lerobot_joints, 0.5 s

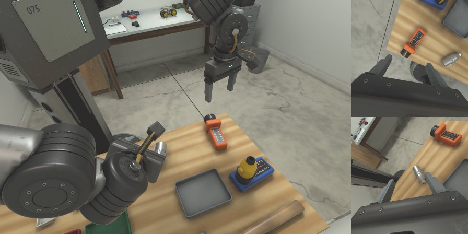R joints 102 39 -127 84 -29 56 -113, 532 -203 189, -31 71 -63, 94 11 -33, 80. L joints 106 -8 -134 49 -63 42 -62, 658 75 203, 0 0 -100, -54 -84 0, 90. Torso joints 699. Camera 733 -404 554, -33 63 -70, 91 40 -7
{"right_j1.pos": 101.7, "right_j2.pos": 38.9, "right_j3.pos": -127.5, "right_j4.pos": 84.5, "right_j5.pos": -28.6, "right_j6.pos": 56.3, "right_j7.pos": -112.8, "right_grip.pos": 73, "left_j1.pos": 106.4, "left_j2.pos": -8.1, "left_j3.pos": -133.9, "left_j4.pos": 49.2, "left_j5.pos": -63.0, "left_j6.pos": 41.8, "left_j7.pos": -61.5, "left_grip.pos": 82, "t1.pos": 699.1}

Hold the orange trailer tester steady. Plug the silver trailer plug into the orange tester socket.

{"right_j1.pos": 95.7, "right_j2.pos": 38.1, "right_j3.pos": -128.6, "right_j4.pos": 84.3, "right_j5.pos": -17.7, "right_j6.pos": 53.5, "right_j7.pos": -131.9, "right_grip.pos": 73, "left_j1.pos": 101.5, "left_j2.pos": -12.0, "left_j3.pos": -138.2, "left_j4.pos": 42.9, "left_j5.pos": -59.1, "left_j6.pos": 43.3, "left_j7.pos": -82.7, "left_grip.pos": 82, "t1.pos": 699.3}
